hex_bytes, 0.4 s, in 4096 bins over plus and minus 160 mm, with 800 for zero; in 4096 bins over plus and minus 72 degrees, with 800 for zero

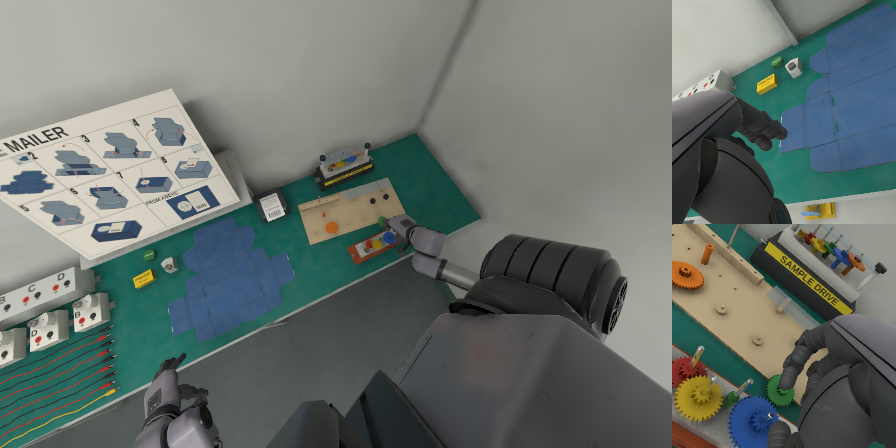R 217 823 278, 0 100 0, -43 0 90, 15, tips 15 26 108, 23 67 109, 5 44 74, -11 40 66, -27 38 59. L -397 724 -166, 0 100 0, 74 0 -67, 96, tips 15 12 123, 26 -105 124, 5 -106 125, -16 -106 122, -40 -102 103. Base. Camera 1729, 0 93 36, 100 0 0

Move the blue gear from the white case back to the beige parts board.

7FD80096E800800800EAD7FF8428007F87BF801800800800800800800800800800800800800800800800000800800800800800800800800800800800800800800800800800800
